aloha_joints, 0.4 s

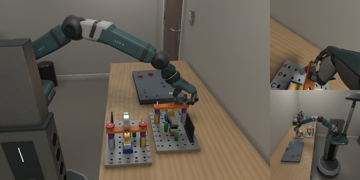R joints 104 52 63 28 2, -110 -722 106, 2 0 -100, -28 -96 0, 7, tips 18 31 107, 18 62 108, 6 45 65. Torso joints 620. Base. Camera -880 -467 596, 88 -5 -46, -6 -100 -2
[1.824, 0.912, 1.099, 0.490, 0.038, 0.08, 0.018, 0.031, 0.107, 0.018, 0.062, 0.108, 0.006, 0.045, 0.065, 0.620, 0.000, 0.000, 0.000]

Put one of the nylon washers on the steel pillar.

[1.823, 0.916, 1.098, 0.486, 0.038, 0.04, 0.018, 0.032, 0.106, 0.018, 0.059, 0.107, 0.006, 0.045, 0.065, 0.620, 0.000, 0.000, 0.000]
